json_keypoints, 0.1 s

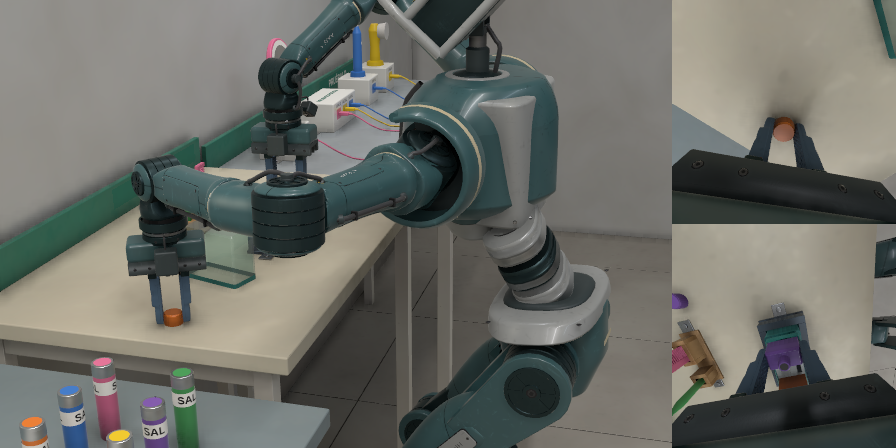R 379 5 87, -1 -1 -100, -99 -11 1, 42. L 371 405 16, -1 0 -100, -84 -54 1, 28. Base. Camera -419 1525 617, 40 -86 -33, -91 -41 -3
{"right": {"points": [380.0, 6.4, 206.8, 410.1, 8.4, 86.6, 348.3, 1.7, 87.1]}, "left": {"points": [372.3, 405.4, 135.5, 351.4, 392.0, 15.7, 391.5, 417.8, 15.3]}, "base": [0.0, 0.0, 0.000]}

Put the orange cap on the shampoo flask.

{"right": {"points": [380.0, 6.2, 199.8, 416.5, 9.1, 79.5, 341.8, 0.9, 80.1]}, "left": {"points": [372.5, 404.6, 135.8, 353.4, 392.7, 16.0, 389.8, 416.1, 15.7]}, "base": [-0.1, 0.0, 0.000]}
